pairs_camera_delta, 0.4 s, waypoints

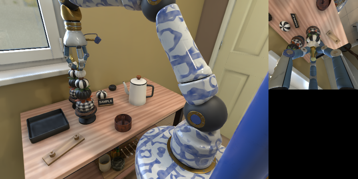R -245 -103 589, -5 88 47, -43 40 -81, 18, tips 0 -18 145, 15 8 145, -15 8 145. Base. Camera 1258, 4 -88 -47

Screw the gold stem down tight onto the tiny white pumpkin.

position x=-1 y=+13 z=+7 rotation rx=-0.8 ry=+13.5 rz=+6.9 grip=-14 thumb thumb_x=+0 thumb_y=+9 thumb_z=-5 index index_x=-12 index_y=-7 index_z=-6 middle middle_x=+12 middle_y=-8 middle_z=-6 | base forward=+0 left=+1 turn_left=+0.0
